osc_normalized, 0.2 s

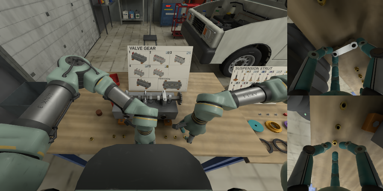R 319 -217 893, 0 0 -100, 95 -32 0, 24, tips 0 -20 147, 17 10 147, -17 10 147. L 289 -6 872, 0 0 -100, 100 0 0, 49, tips 0 67 147, 13 -8 148, -14 -7 148. Base. Head 0 48. Camera 105 -2 1418, 67 0 -74, 0 -100 0

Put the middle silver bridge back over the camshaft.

[0.000, 0.000, 0.000, 0.000, 0.000, 0.000, 0.66, 0.000, 0.000, 0.000, 0.000, 0.000, 0.000, 0.000, 0.000, 0.000, 0.007, 0.000, 0.152, 0.000, 0.000, 0.000, 0.51, 0.000, 0.000, 0.000, 0.000, 0.000, 0.000, 0.000, 0.000, 0.000, 0.000, 0.000, 0.000, 0.000, 0.000]
